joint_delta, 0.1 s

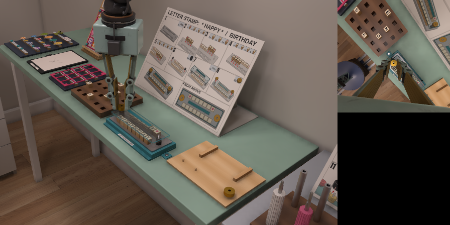R joints 10 47 103 0 30 -52, 799 -142 76, 0 0 -100, 67 -75 0, 23. Torso joints 146. Camera 269 -940 615, 57 64 -52, 76 -65 4

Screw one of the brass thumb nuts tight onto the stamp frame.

R500500500499500696491
